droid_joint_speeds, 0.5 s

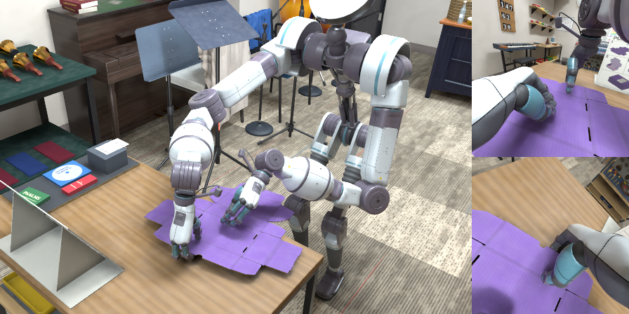R joints 97 14 -70 55 61 -80 26, 898 -25 838, -41 -9 -91, 89 19 -42, 45, tips 22 26 154, 30 91 155, 6 91 154. L joints 44 11 -37 113 -24 -77 93, 745 -11 858, 55 -37 -75, -70 -69 -18, 0, tips 21 -50 153, 30 -65 154, 6 -63 154. Torso joints 446. Base. Camera 1692 751 1841, -68 -52 -52, -62 78 2

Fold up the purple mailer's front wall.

[0.00, -0.01, 0.00, -0.02, 0.00, 0.01, -0.01, 0.62, 0.000, 0.000, 0.000, 0.000, 0.000, 0.000, 0.000, 0.000, 0.000, 0.00, 0.05, -0.08, -0.10, -0.04, 0.08, 0.14, 1.00, 0.000, 0.000, 0.000, 0.000, 0.000, 0.000, 0.000, 0.000, 0.000, -0.001, 0.000, 0.000, 0.000]
